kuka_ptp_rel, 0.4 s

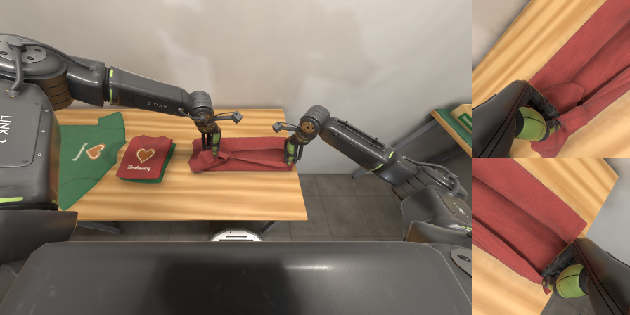R joints 47 46 -58 104 57 -91 48, 418 -212 43, -51 0 -86, 86 0 -51, 0, tips 15 40 124, 23 50 125, 3 49 124, -13 47 122, -28 49 109. L joints 102 23 -125 100 -94 55 -110, 441 83 81, -45 5 -89, -88 10 46, 0, tips 15 -38 125, 22 -51 126, 4 -50 125, -13 -47 122, -28 -49 110. Torso joints 462. Base. Head 0 58. Camera 93 -1 596, 53 0 -85, 0 -100 0

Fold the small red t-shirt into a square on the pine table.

R: PTP_REL {A1 1.53, A2 -2.89, A3 -0.31, A4 -6.56, A5 2.80, A6 -1.75, A7 -3.19}
L: PTP_REL {A1 -4.73, A2 -2.59, A3 1.70, A4 -10.72, A5 6.91, A6 1.61, A7 -13.72}
